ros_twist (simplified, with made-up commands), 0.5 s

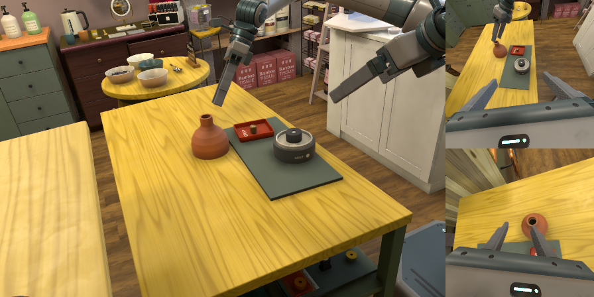R 766 -396 171, 56 14 -82, -25 -91 -33, 63. L 586 -28 283, 10 -74 -67, -99 -13 0, 128. Camera 1079 499 568, -28 -82 -51, -91 39 -12

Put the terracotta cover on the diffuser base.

right_twist: {linear: {x: 0.052, y: -0.046, z: -0.048}, angular: {x: -0.48, y: -0.27, z: 0.73}}
right_gripper: {position: 0.063}
left_twist: {linear: {x: 0.000, y: 0.000, z: 0.000}, angular: {x: 0.00, y: 0.00, z: 0.00}}
left_gripper: {position: 0.128}
